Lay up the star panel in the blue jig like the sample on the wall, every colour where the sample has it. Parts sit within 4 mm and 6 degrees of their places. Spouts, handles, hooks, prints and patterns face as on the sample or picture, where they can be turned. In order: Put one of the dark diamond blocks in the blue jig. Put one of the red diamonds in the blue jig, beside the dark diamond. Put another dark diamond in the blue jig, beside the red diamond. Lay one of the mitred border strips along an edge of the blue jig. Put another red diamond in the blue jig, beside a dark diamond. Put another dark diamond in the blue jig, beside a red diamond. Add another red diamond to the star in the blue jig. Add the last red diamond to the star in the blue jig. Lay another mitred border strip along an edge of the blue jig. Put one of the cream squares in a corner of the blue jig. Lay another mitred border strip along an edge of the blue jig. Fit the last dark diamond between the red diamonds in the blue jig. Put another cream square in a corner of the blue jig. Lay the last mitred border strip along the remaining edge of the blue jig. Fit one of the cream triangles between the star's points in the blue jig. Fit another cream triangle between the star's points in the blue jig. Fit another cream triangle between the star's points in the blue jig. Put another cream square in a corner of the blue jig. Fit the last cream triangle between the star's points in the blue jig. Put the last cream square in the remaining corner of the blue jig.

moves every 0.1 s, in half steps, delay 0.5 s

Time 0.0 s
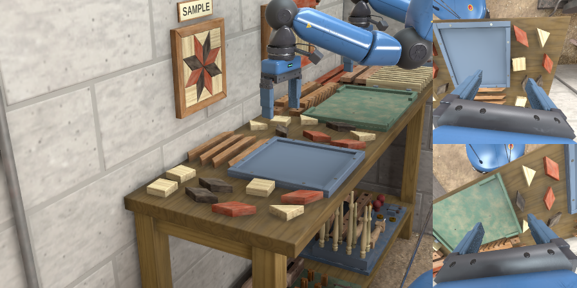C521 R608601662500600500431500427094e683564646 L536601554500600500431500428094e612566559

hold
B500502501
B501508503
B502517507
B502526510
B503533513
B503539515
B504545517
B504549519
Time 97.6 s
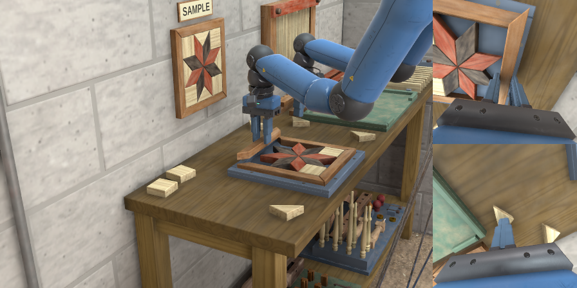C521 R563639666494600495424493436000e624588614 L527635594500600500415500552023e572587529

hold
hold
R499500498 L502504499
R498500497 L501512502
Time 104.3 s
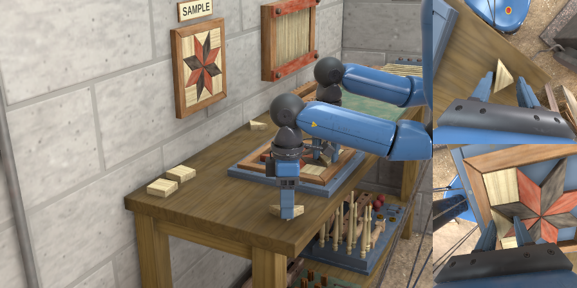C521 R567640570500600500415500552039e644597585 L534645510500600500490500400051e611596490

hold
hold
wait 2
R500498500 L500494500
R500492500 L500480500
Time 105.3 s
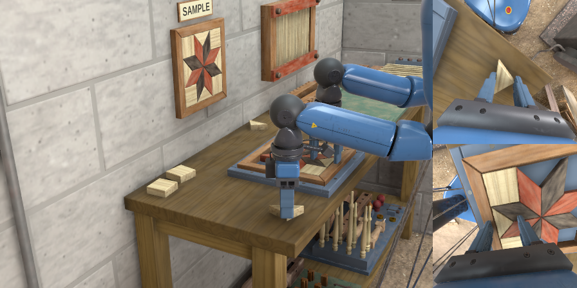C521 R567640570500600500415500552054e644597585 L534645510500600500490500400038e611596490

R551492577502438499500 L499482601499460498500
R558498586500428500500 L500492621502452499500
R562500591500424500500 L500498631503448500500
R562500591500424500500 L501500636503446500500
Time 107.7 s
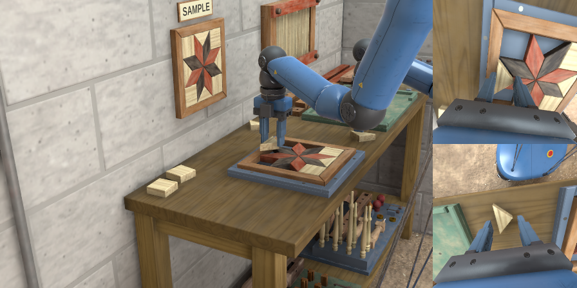C521 R605639626500600500452500412054e665596576 L534635590499600500585500447038e577590524

R500510500 L500508500
R502512499 L500510500
R502512499 L500510500
R500510500 L500508500
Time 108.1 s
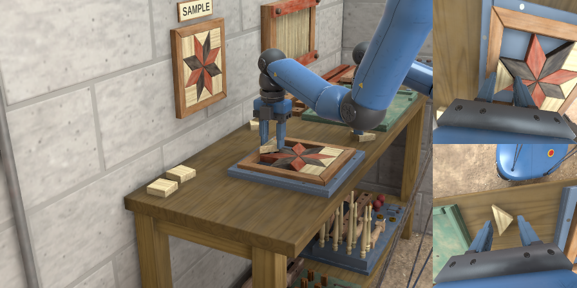C521 R605641626500600500452500412054e665596576 L534637590499600500585500447038e577590524

R500506500 L502504499
L502502499
hold
hold
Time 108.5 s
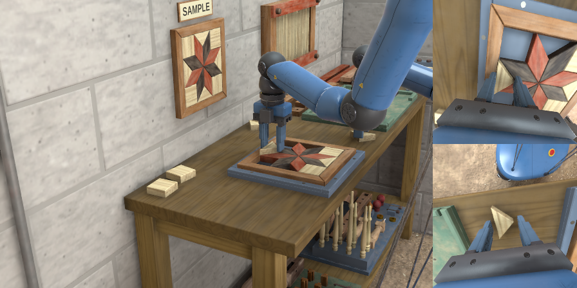C521 R605644626500600500452500412054e666596575 L534639590499600500585500447038e578590524

R500500500500500500481 L500498500500500500532
hold
hold
L500500500
hold
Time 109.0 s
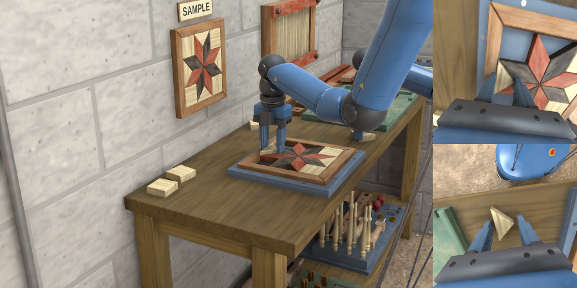C521 R605645626500600500452500412054e666596575 L534640590499600500585500447038e578591523

hold
hold
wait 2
R500488500 L500494500
R500472500 L500488500
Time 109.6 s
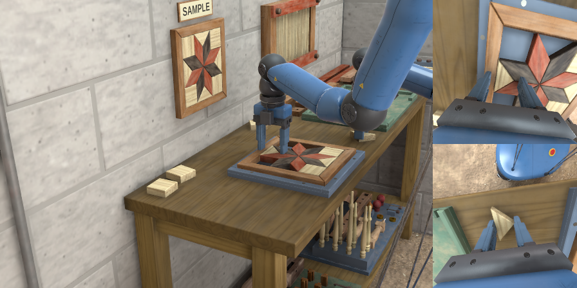C521 R605645626500600500452500412039e666596575 L534640590499600500585500447070e578591523

R495458496 L489482496
R487448490 L473476491500502500500
R467454477 L443480481500504500500
R441472462500502500500 L410488471500508500500
R421488450 L385496462499510498500
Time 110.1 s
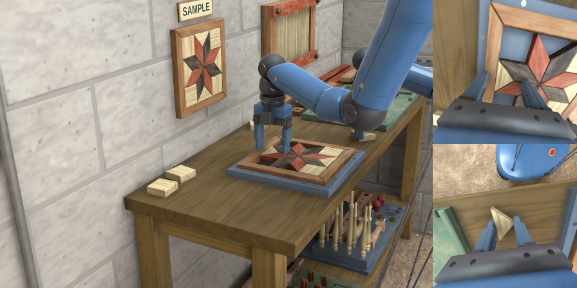C521 R605643626500600500452500412039e665596576 L534639590499600500585500447070e578590524

R412496441498502501500 L376498459500510500500
R407500438498504501500 L376500459500510500500
R407500438 L378500460500510500500
R411502440498502501500 L381500460501510502500
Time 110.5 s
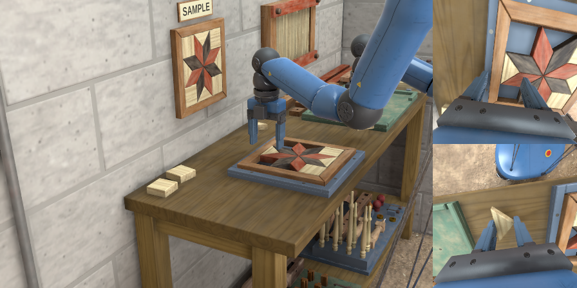C521 R600633622500600500451500413039e662597580 L525635587499600500584501445070e572589525

R416504443498504501500 L385504462501508502500
R431504452 L406510469500508503500
R449506466 L430514478498506501500
R470506480 L460512488
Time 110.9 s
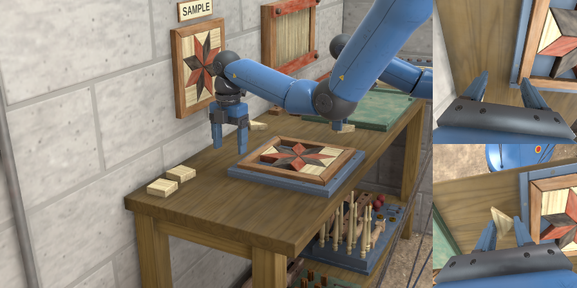C521 R580633609500600500449501414039e651598587 L498635578501600500579499439070e556581527

R487504493 L485508497
L498506501501502502500
R502500499
hold
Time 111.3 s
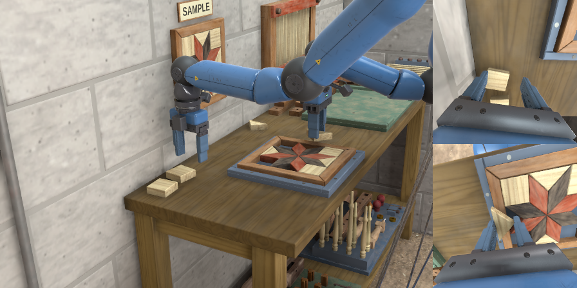C521 R563633598500600500448500415039e639597588 L475637570500600500575500434070e541570528

L500500500
hold
R500502500 L500502500
R503504500 L500506500
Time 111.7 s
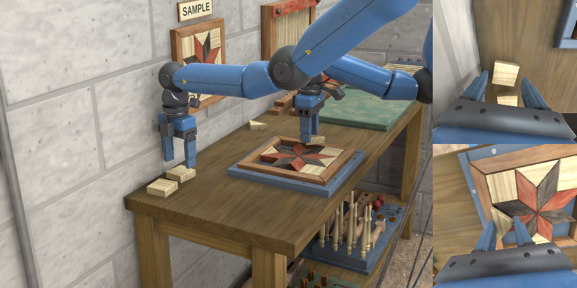C521 R561634596500600500448500415039e638596588 L471639569500600500574500433070e539568529

R503506500 L500510500
R500508500 L502510499
R500510500 L502510499
R502508499 L500510500
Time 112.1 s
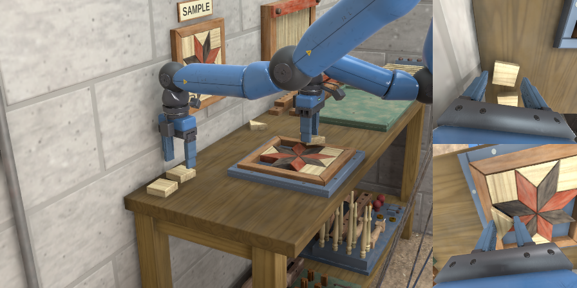C521 R560634596500600500448500415039e638596588 L471639569500600500574500433070e539568529

R502508499 L498510501
R500508500 L501510502
R500510500 L501510502
R500508500 L502512499
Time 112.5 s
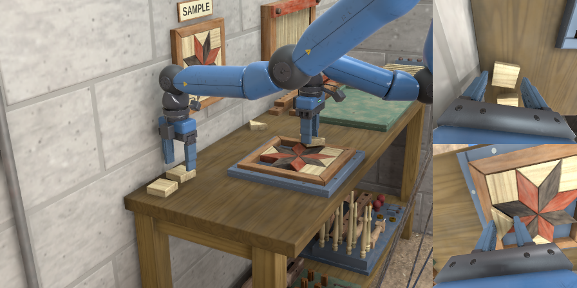C521 R561636596500600500448500415039e638596588 L471641569500600500574500433070e539567529

R500508500 L500510500
hold
L500500500
hold
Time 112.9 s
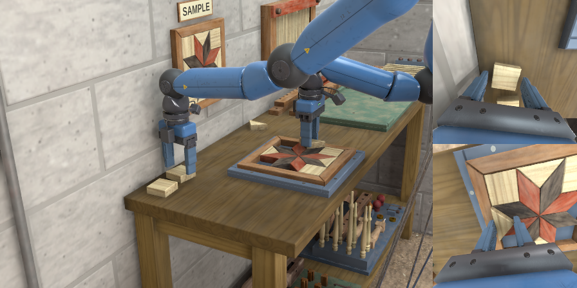C521 R561638596500600500448500415039e639596588 L471643570500600500574500433070e538566529

hold
R502498499500500500515 L502500499500500500481
hold
hold
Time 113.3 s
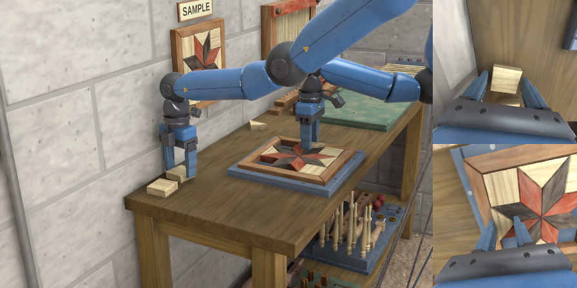C521 R561640596500600500448500415039e639597588 L471645570500600500574500433070e537565530

R500500500 L500498500
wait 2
R500498500 L500496500
R500492500 L500480500
R498484504 L503464500
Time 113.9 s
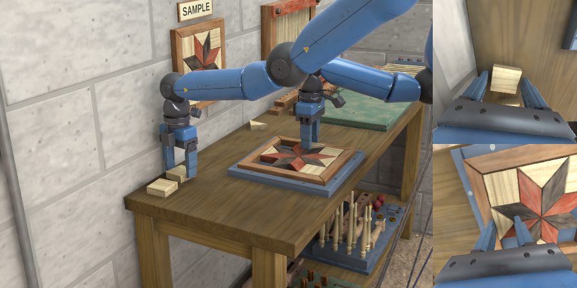C521 R561640596500600500448500415054e639597588 L471645569500600500574500433061e537566530

R491478514500502500500 L511452504500506500500
R485476529500504500500 L527446512500514500500
R473484553500504500500 L554462524500528500500
R460492573500506500500 L578482536500542500500
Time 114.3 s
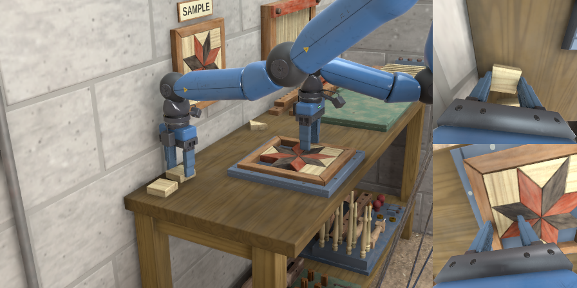C521 R561639596500600500448500415054e639597588 L471644569500600500574500433055e538566529

R454496585500508500500 L595496545499552498500
R454498588500506500500 L603500549499556498500
R452500589503506500500 L605500548500556500500
R451500588503508500500 L606500547500556500500
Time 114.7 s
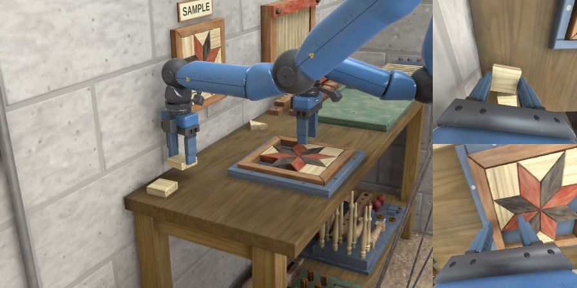C521 R558635601500600500446499416054e633595590 L475634571499600501569501427055e545573528

R453498586501508502500 L606500547499556498500
R453498586500506500500 L604500547499556498500
R451500588500506500500 L603500549500556497500
R453500586501506502500 L603502549502556499500
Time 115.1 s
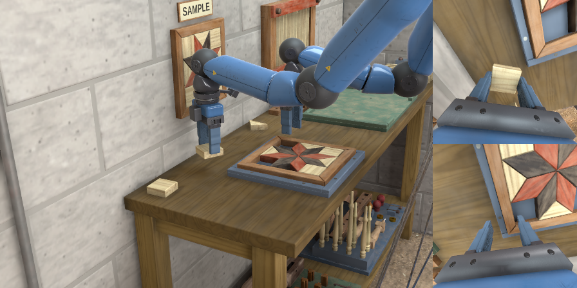C521 R547635622500600499442500419054e621591597 L499633583499600500530500405055e559582529

R455502582501506502500 L598502546500554500500
R459506574501506502500 L589502540500548500500
R470512556501506502500 L569504531500536497500
R481514537 L545508519500524497500
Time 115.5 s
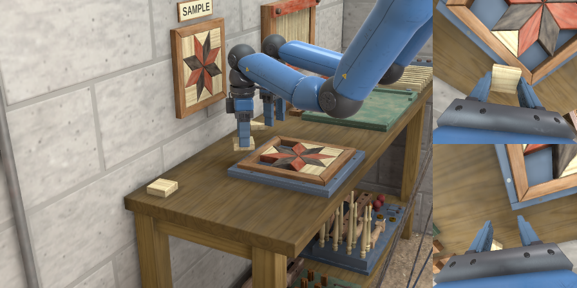C521 R537634639501600499438500422054e607582608 L520633592499600500492500400055e570586530

R488512517 L523506510500512500500
R494508505 L508502504500504500500
L502500499
R500500500
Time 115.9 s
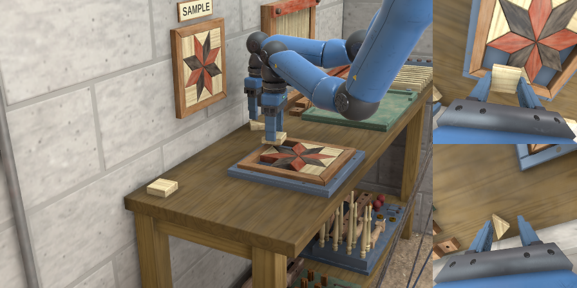C521 R528636657500600499434499425054e596570619 L541633602499600500455500411055e578587532

hold
hold
R502502499 L500500500
R502506499 L500502500
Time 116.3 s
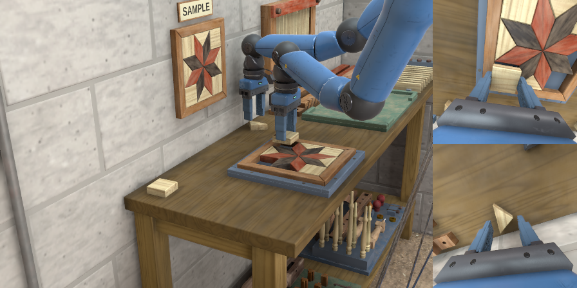C521 R526638661500600499434499425054e594567621 L545635604500600500447500415055e579587532

R500508500 L500506500
R500508500 L500506500
R500510500 L500508500
R500512500 L500510500
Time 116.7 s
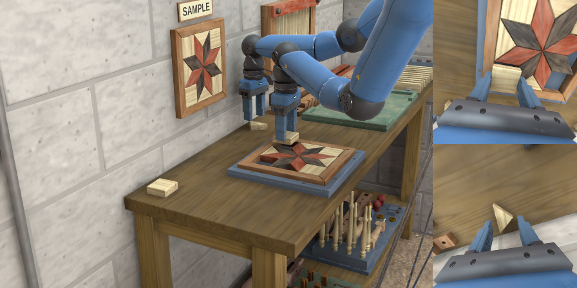C521 R526639661500600500434499425054e594567621 L545635603500600500447500415055e579587532

R500510500 L502510499
R499510498 L502508499
R500510497 L502508499
R500510500 L500508500
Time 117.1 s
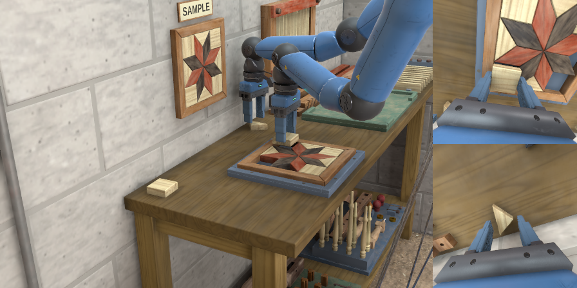C521 R526641661500600500434499425054e594566621 L545636604500600500447500415055e579587532

R500510500 L500508500
R500506500 L500504500
hold
hold
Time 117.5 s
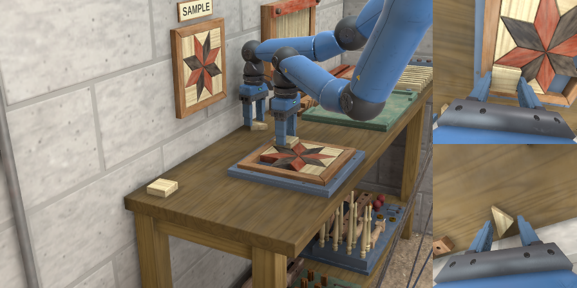C521 R526643660500600500434499425054e593565621 L545639603500600500447500415055e579588532

hold
hold
R500500500500500500481 L502500499500500500514
hold
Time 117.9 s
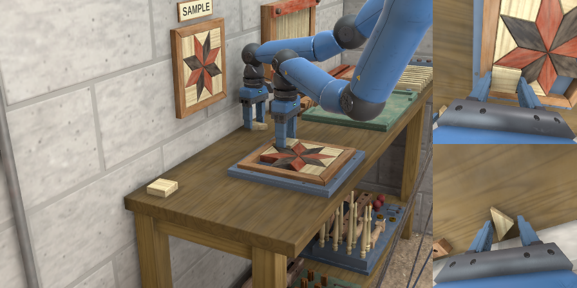C521 R526645660500600500434499425054e592565622 L545640603500600500447500415055e579588531

hold
L500498500
hold
hold
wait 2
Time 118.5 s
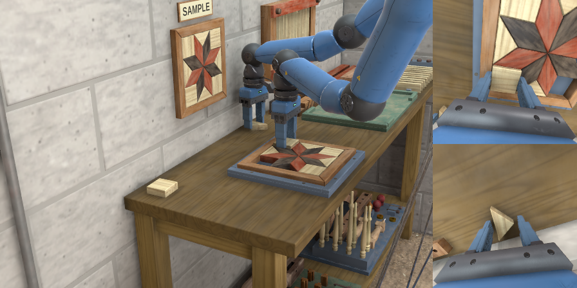C521 R525645660500600500434499425054e592564622 L545640603500600500447500415055e579588531

R502496499 L500498500
R502480499 L500492500
R502464499 L497484500
R501450492500492500500 L490478493
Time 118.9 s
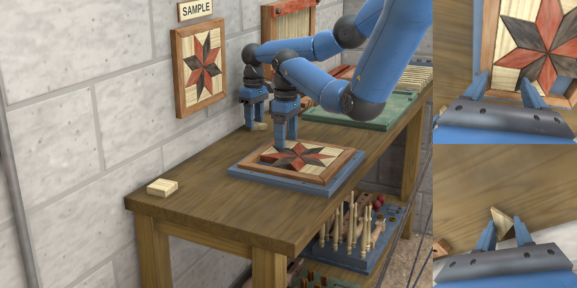C521 R526645660500600500434499425039e592564622 L545640603500600500447500415069e579588531

R503448480502480499500 L478476484
R507462460502462499500 L461484472
R509482440499444498500 L445492464
R511494429499432498500 L437498457500498500500
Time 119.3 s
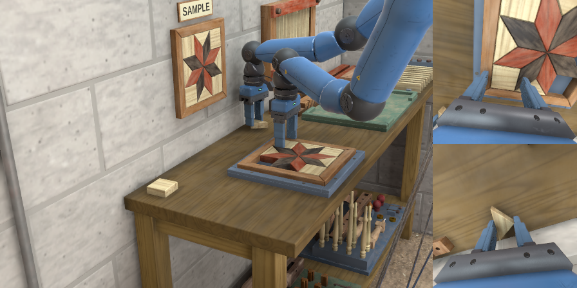C521 R526640660499600500434499425039e594567621 L545638603500600500447500415069e579588532

R512498423500426500500 L434500457
R512502423500424500500 L434500457
R512500423499424498500 L436498459
R513500422499424498500 L437498457
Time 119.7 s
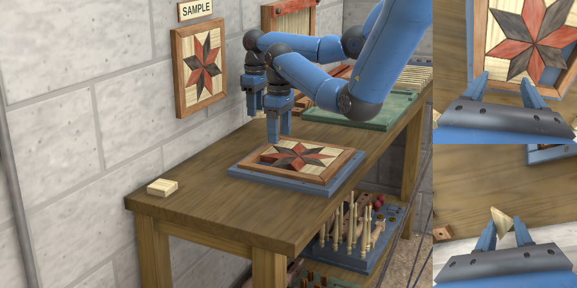C521 R527633652500600500457500410039e598573615 L537635598500600500447500415069e576588530

R512500423498424501500 L436500456500498500500
R512500423498424501500 L434500457
R512500423500424500500 L434498457
R512500423500424500500 L434498457
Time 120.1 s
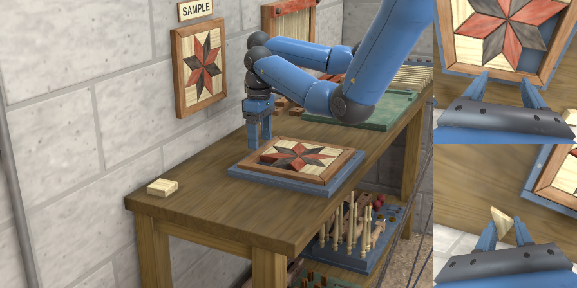C521 R530633635500600500514500401039e604581606 L522635588500600500448500414069e571588527

R512500423499426498500 L436500459500498503500
R513500425499426498500 L436500459
R513498425500424500500 L436498459
R512500423500424500500 L434498457
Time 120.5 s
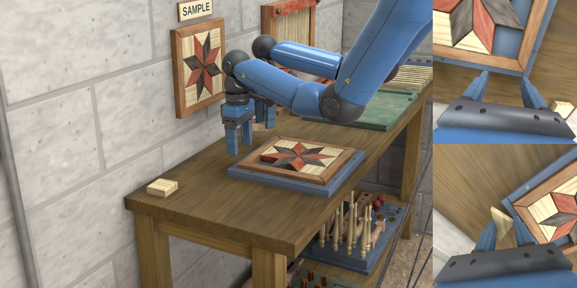C521 R532633618500600500566500425039e609586598 L508635579501600500449501414069e565586524

R512500423500424500500 L434498457500498500500
R512500423499424498500 L437500457
R512500423499426498500 L436500459
R511500426498426501500 L434498457
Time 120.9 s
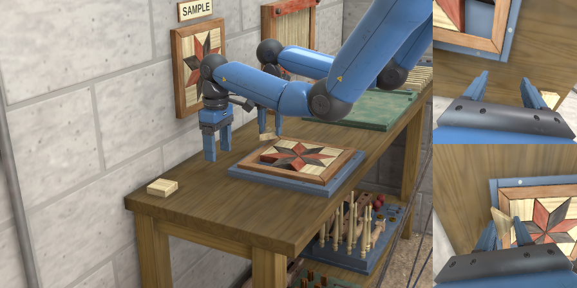C521 R535633599500600500598500481039e613588591 L491635568500600500450500414069e557583523

R511500426498426501500 L436498459
R511500429500428500500 L440502461
R510502434500436500500 L446508463500498500500
R508506451499452498500 L458512472
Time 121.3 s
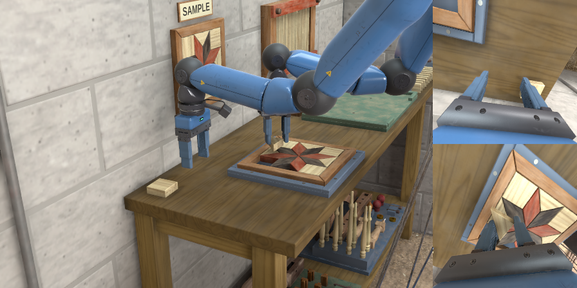C521 R538633582500600500592499538039e616590585 L476635559500600500450500413069e548578521

R506506468499468498500 L474514482
R502504483498484501500 L487512493
R502504496498494501500 L496508498
hold
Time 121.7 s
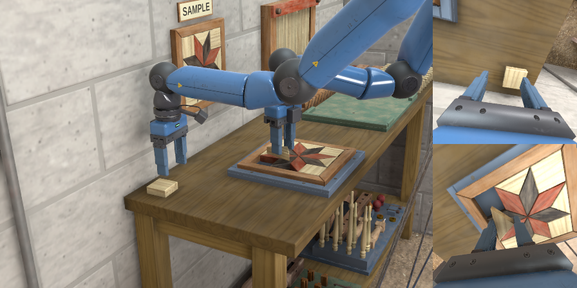C521 R540633568500600501565500576039e617590580 L465636551501600500451501413069e538571519

hold
hold
hold
R500502500 L500504500
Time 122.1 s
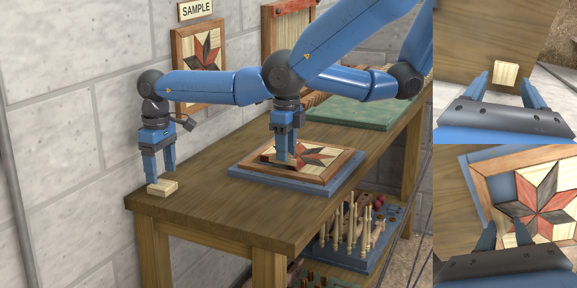C521 R541634564500600500552500585039e618590579 L461639549501600500451500413069e534567519

R500504500 L501508502
R502506499 L501510502
R502508499 L500510500
R500508500 L500510500
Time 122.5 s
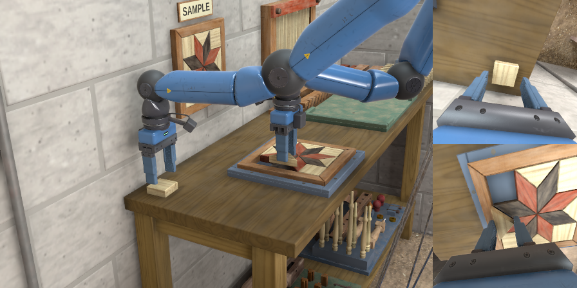C521 R541634564500600500552500585039e618590579 L461639549500600500451500413069e534568519

R500508500 L500510500
R500508500 L502510499
R500510500 L500510500
R500510500 L500510500
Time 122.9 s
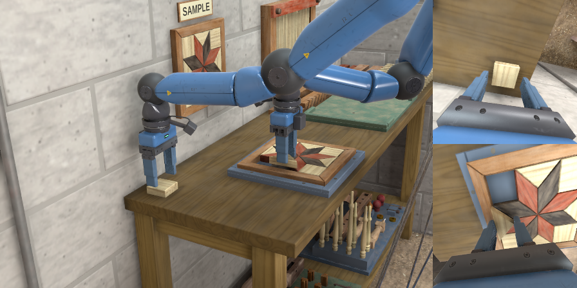C521 R541636563500600500552500585039e618590579 L461641549500600500451500413069e534567519

R500508500 L500510500
R500506500 L500510500
hold
hold
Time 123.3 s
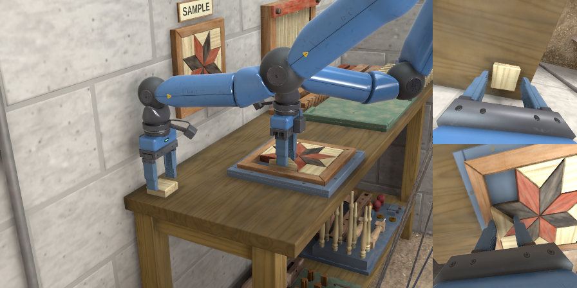C521 R541638563500600500552500585039e618590579 L461643549500600500451500413069e533566520

hold
hold
R502500499500500500515 L502500499500500500482
hold
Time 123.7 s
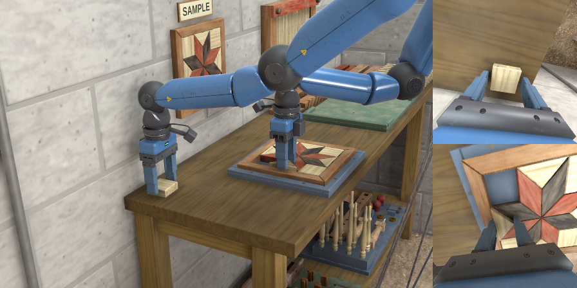C521 R540640564500600500552500585039e618591579 L461645549500600500451500413069e532565520

hold
hold
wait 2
R501496502 L501494502
R501490502 L501478502
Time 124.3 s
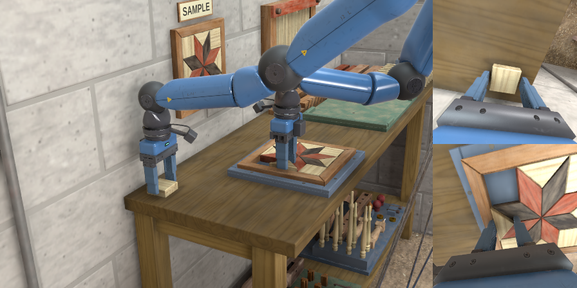C521 R541640563500600500552500585050e618591579 L461645549500600500451500413056e532566520

R502482506500504500500 L504462502
R509474518500510500500 L512450503
R520472543500520500500 L529448511
R534482574500538500500 L560464522
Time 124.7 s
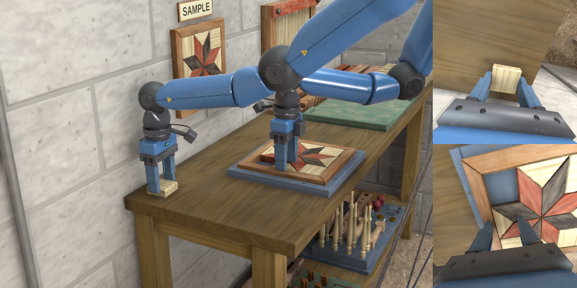C521 R541639564500600500552500585054e618591579 L461644549501600500451500413055e533566520

R547492600500552500500 L587482534500502500500
R553498613502558499500 L604494541
R556500616502560499500 L611500543500502500500
R554500617502560499500 L612502545499502498500
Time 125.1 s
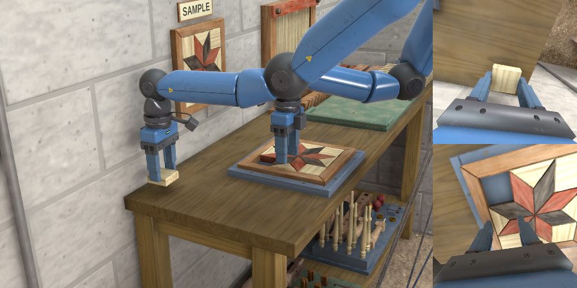C521 R543634568500600500559500580054e620591581 L464635550500600500451500413055e538571519

R554500617502560499500 L611502543499502498500
R553500618502560499500 L611502543
R552500617502560499500 L611502543502502499500
R549500611502558499500 L606504540502504499500
